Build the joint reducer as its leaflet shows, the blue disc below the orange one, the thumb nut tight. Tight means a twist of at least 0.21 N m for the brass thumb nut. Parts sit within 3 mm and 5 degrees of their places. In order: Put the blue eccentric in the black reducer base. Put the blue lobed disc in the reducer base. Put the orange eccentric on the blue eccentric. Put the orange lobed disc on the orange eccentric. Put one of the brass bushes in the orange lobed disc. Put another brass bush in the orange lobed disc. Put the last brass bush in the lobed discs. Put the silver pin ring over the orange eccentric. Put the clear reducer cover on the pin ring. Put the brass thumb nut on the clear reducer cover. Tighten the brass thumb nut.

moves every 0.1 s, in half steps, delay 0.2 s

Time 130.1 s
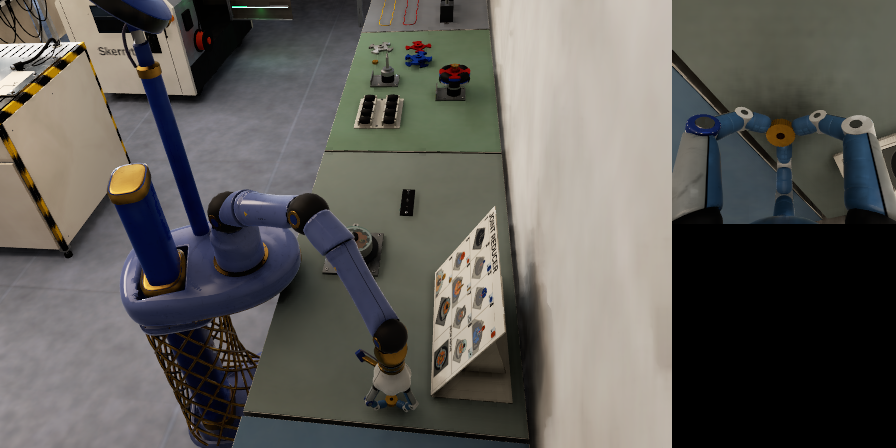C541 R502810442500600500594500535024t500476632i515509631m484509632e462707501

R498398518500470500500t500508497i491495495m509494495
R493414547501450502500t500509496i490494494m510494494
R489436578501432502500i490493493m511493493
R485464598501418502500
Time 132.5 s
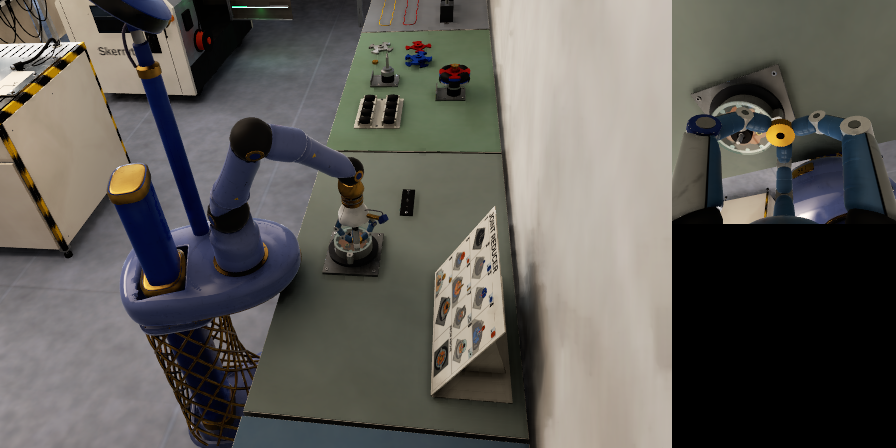C541 R485783562500600499422499438023t500476633i515509632m485509632e438670520

R491522573502492499500e562540502
R494526544e542524511
R496524520
R499514504
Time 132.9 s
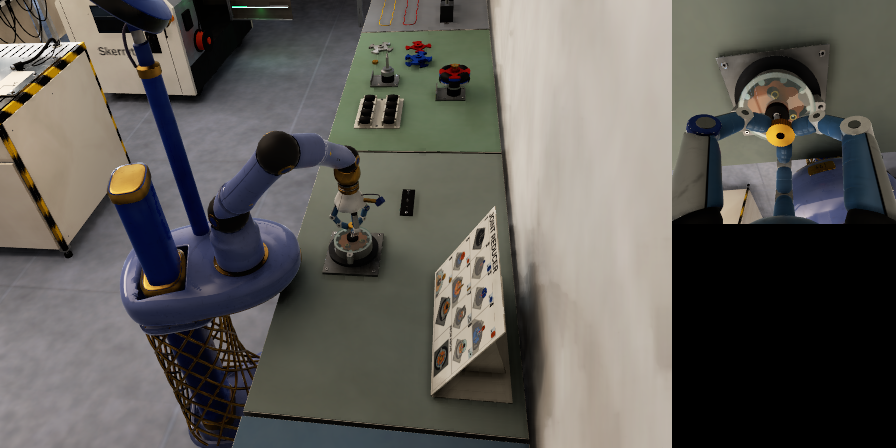C541 R483787577500600499428499430023t500476633i515509632m485509632e450678520

R500504500
hold
hold
hold
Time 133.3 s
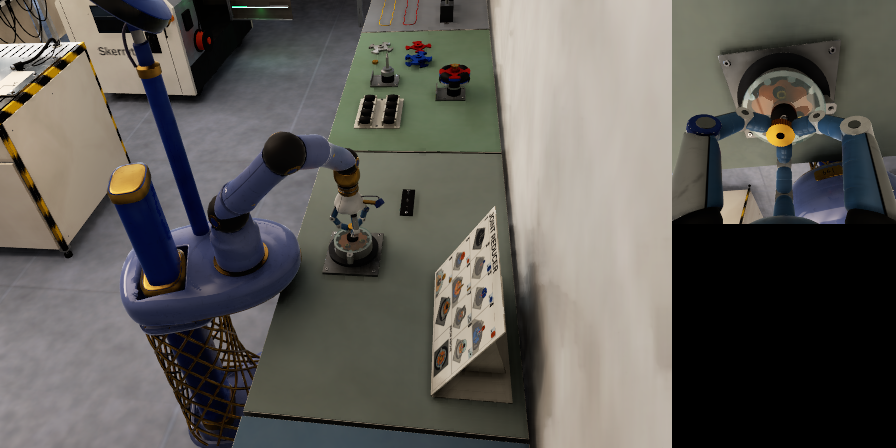C541 R483789578500600500428500430023t500476633i515509632m485509632e452678520

R495502498502498499500
R492504494503498497500
R492508494503500497500
R497512499
R500514500
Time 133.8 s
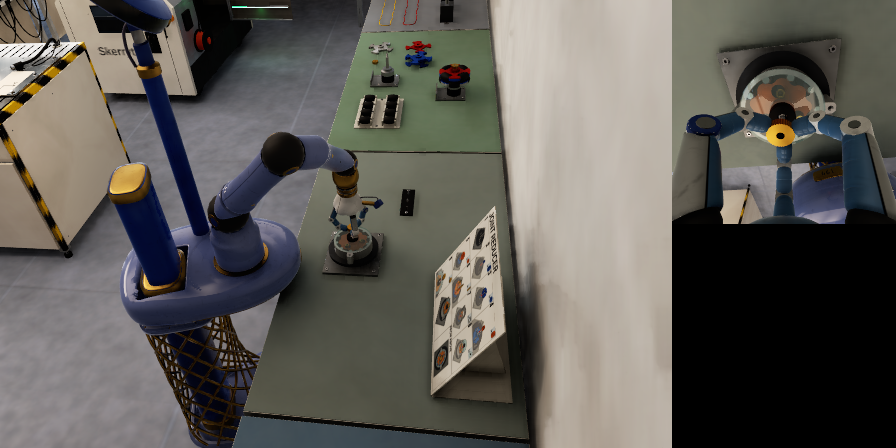C541 R482790577501600501429502430023t500476633i515509632m485509632e450678519

R500514500
R500512500
R500512500
Ri492494495m509492494
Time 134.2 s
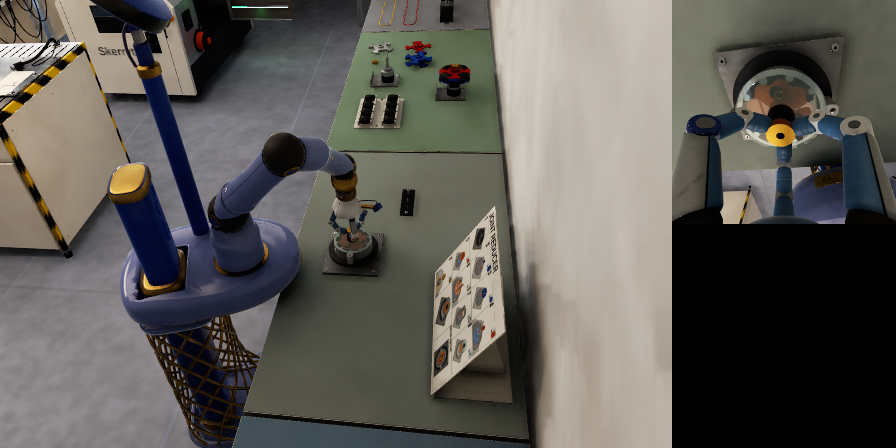C541 R481793577501600502429502430023t500476632i515509632m485509632e452679520

hold
hold
R503500501499522503500
R504500505497546503500
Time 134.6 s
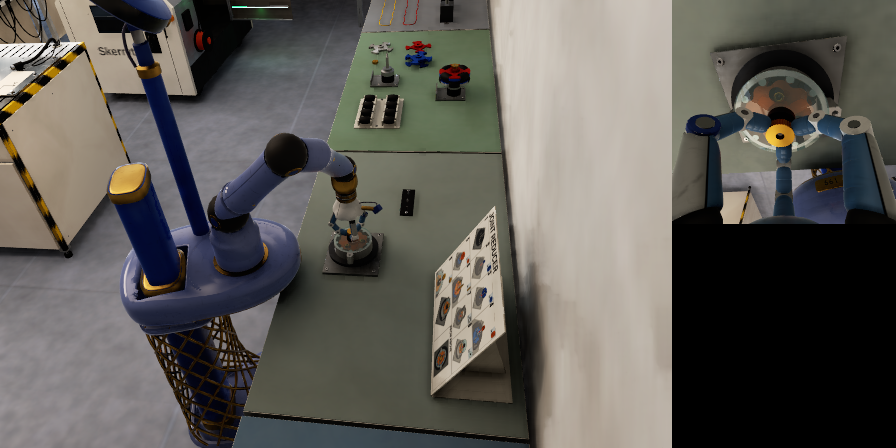C541 R481794577501600502429502430023t500476632i515509632m485509632e453679520

R504500505499574503500
R506500504501594502500
R505500502500608500500
R504500501500616500500
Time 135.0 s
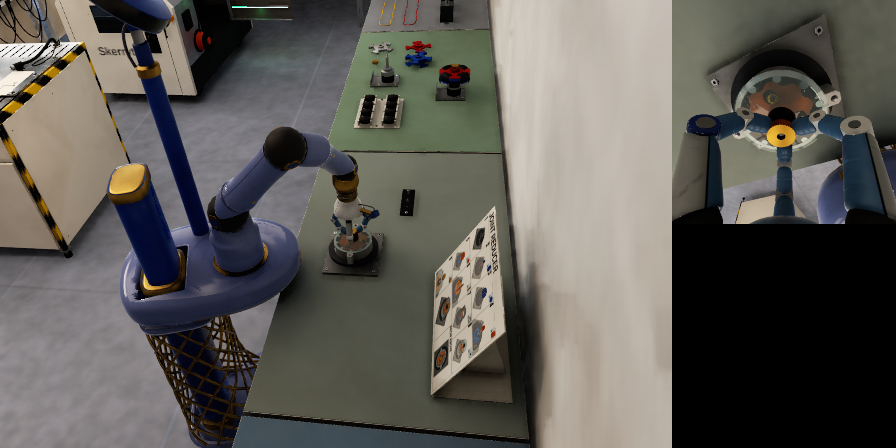C541 R481794578500600501407500463024t500477632i515509632m485510632e452677524

R504500501500618500500i491493494
R506500498500618500500
R506498498500618500500
R505498496500618500500
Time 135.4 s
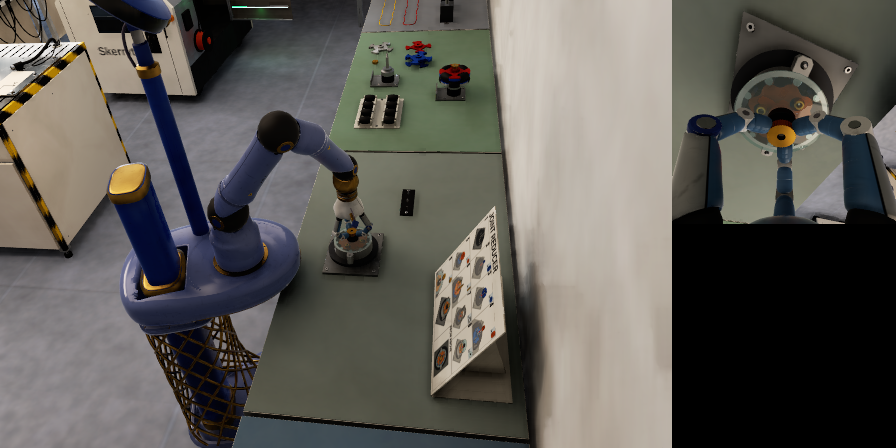C541 R482794578500600501414499552024t500477632i515510632m484510632e448671535

R503500497500618500500
R503500497500618500500
R502498495501616502500
R501498496501616502500
